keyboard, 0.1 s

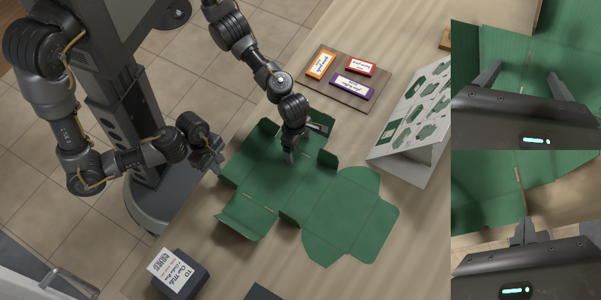R -124 1195 578, 23 96 -17, -58 0 -81, 0. L 137 1249 672, 12 99 -9, -58 0 -82, 96. Base. Camera 1265, -7 88 48, 100 8 0

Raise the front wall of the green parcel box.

R> d13 r5 s9 z5
